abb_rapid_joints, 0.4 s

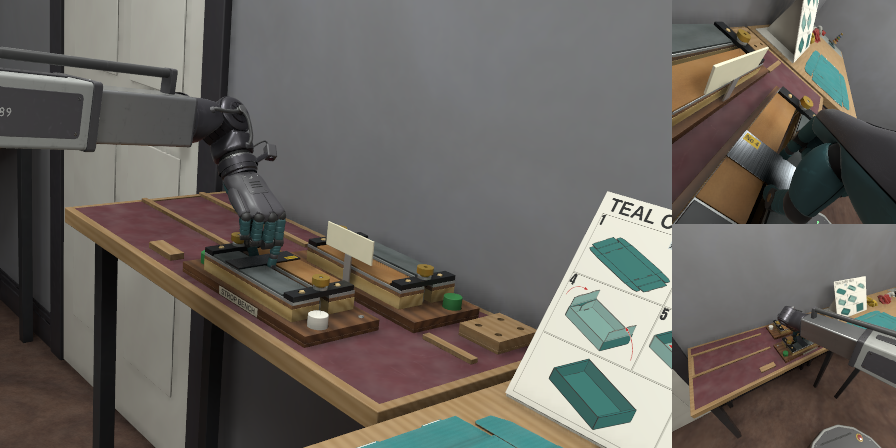R joints -30 82 168 -37 -92 106, 654 213 61, 1 -2 -100, 27 -96 2, 15, tips 15 22 122, 16 71 123, 7 32 70, -8 28 65, -16 31 57. Torso joints 665. Base. Camera 200 -1090 527, 39 88 -28, 92 -38 9
MoveAbsJ [-29.7,82.4,167.9,-36.9,-92.2,105.8], vmax, fine, tool0;
g_MoveTo 15.1;
Set_thumb [15.3,21.8,121.8];
Set_index [15.7,71.4,123.0];
Set_middle [6.6,32.5,70.0];
Set_ring [-8.0,28.3,65.3];
Set_little [-16.4,31.1,56.6];
Set_torso [664.6];
Set_base [0.0,0.0,0.0];

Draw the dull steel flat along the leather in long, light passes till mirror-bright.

MoveAbsJ [-25.2,82.3,157.7,-37.4,-89.4,102.3], vmax, fine, tool0;
g_MoveTo 0.1;
Set_thumb [16.1,36.8,117.9];
Set_index [17.4,55.5,120.1];
Set_middle [6.5,32.4,69.9];
Set_ring [-8.1,28.4,63.9];
Set_little [-15.9,31.1,57.1];
Set_base [0.0,-0.1,0.0];
